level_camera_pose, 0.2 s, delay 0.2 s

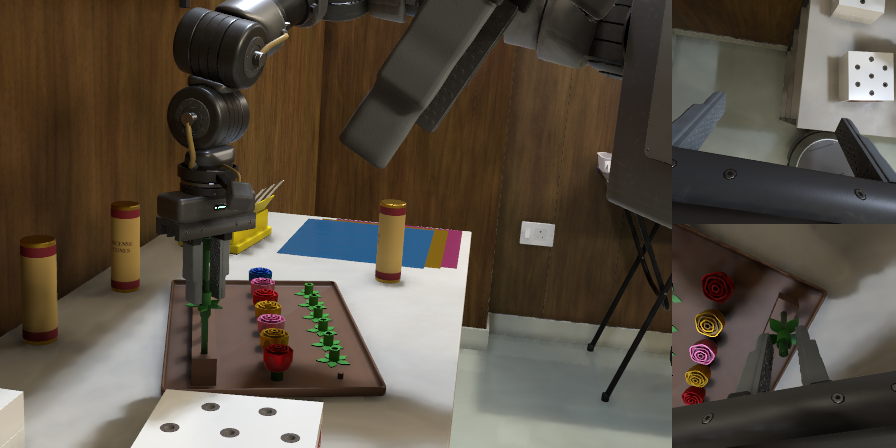R -136 332 979, 0 100 0, -71 0 -71, 24. L 34 42 385, -48 87 13, 27 0 96, 110. Base. Camera 451, 1 24 97, 100 -6 0
R466583495500600500429500429024 L509511346452587513527500596110 B500500500

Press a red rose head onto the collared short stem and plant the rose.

R468572495500600500429500430024
